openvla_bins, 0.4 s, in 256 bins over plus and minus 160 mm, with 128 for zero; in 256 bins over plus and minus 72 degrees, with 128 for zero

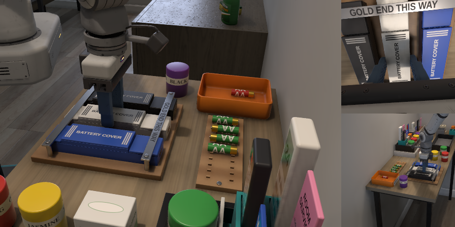R -105 -3 620, -2 84 54, -19 53 -83, 46. Camera 376, 2 -85 -53

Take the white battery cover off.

128 122 124 128 128 128 79
